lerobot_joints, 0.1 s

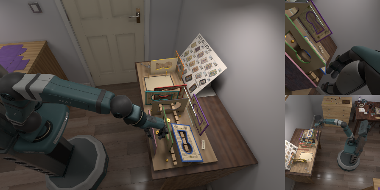R joints 7 24 78 36 -22, 710 -81 226, 8 -23 -97, 98 17 4, 20, tips 15 29 124, 23 64 126, 6 65 125. Torso joints 512. Base. Camera 671 -332 811, -3 63 -77, 100 3 -2
{"j1.pos": 7.3, "j2.pos": 24.4, "j3.pos": 78.4, "j4.pos": 35.8, "j5.pos": -21.6, "grip.pos": 21, "thumb_x.pos": 15.2, "thumb_y.pos": 29.3, "thumb_z.pos": 124.4, "index_x.pos": 23.5, "index_y.pos": 64.4, "index_z.pos": 125.5, "middle_x.pos": 6.1, "middle_y.pos": 64.6, "middle_z.pos": 125.5, "t1.pos": 511.9, "forward.pos": 0.0, "left.pos": 0.0, "turn_left.pos": 0.0}

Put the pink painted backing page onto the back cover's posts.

{"j1.pos": 7.3, "j2.pos": 24.1, "j3.pos": 77.3, "j4.pos": 37.2, "j5.pos": -21.6, "grip.pos": 22, "thumb_x.pos": 15.2, "thumb_y.pos": 29.0, "thumb_z.pos": 124.4, "index_x.pos": 23.6, "index_y.pos": 64.7, "index_z.pos": 125.5, "middle_x.pos": 6.1, "middle_y.pos": 64.3, "middle_z.pos": 125.4, "t1.pos": 487.7, "forward.pos": 0.0, "left.pos": 0.0, "turn_left.pos": 0.0}
